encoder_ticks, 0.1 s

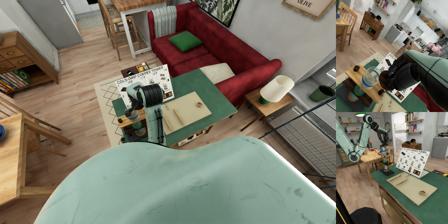R joints 32 11 143 22 -111 -15, 490 -144 391, 14 -1 -99, 99 -2 14, 7, tips 21 44 148, 31 69 150, 8 71 149, -14 52 68. Torso joints 839. Camera 84 -40 953, 40 -30 -86, -60 -80 0
2409,2173,3674,2302,782,1882,7,21,44,148,31,69,150,8,71,149,-14,52,68,839

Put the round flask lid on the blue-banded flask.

2343,2180,3691,2269,770,1920,0,22,54,145,30,64,148,8,66,147,-14,52,68,839
